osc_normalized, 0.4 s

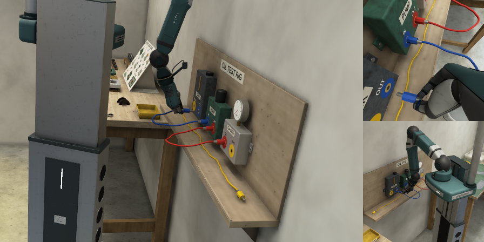R 178 -354 87, 68 -31 -67, -74 -23 -64, 0, tips 15 37 124, 17 57 125, 7 45 63. Base. Camera -1409 -560 584, 94 12 -32, 17 -98 13

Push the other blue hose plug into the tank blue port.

[-0.009, -0.028, 0.005, 0.035, -0.006, -0.053, 1.00, 0.000, 0.000, 0.000, 0.000, 0.000, 0.000, 0.000, 0.000, 0.000, 0.000, 0.000, 0.000]
